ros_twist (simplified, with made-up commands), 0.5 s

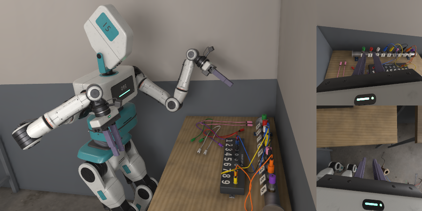R 335 -361 1048, 25 0 -97, 0 -100 0, 27. L 628 285 1123, 80 -6 -60, 17 -94 31, 27. Base. Camera 1005 -1170 1659, -46 80 -39, 89 45 -11

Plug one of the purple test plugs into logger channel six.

right_twist: {linear: {x: 0.000, y: 0.000, z: 0.000}, angular: {x: 0.00, y: 0.00, z: 0.00}}
right_gripper: {position: 0.027}
left_twist: {linear: {x: 0.009, y: -0.057, z: -0.155}, angular: {x: -1.00, y: 0.36, z: 0.60}}
left_gripper: {position: 0.027}
cmd_vel: {linear: {x: 0.000, y: 0.000}, angular: {z: 0.000}}
